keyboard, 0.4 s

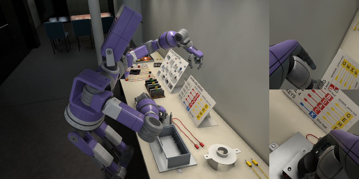R 110 812 1012, 2 100 -1, 93 -2 36, 47, tips 16 16 124, 24 77 125, 6 77 125, -10 43 56. L 363 516 1162, 0 100 0, -92 0 40, 16, tips 15 -25 124, 15 -69 125, 7 -43 74, -10 -40 66. Base. Camera 883, -3 49 87, 100 6 0

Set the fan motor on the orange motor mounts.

R> f10 x15 L> x1
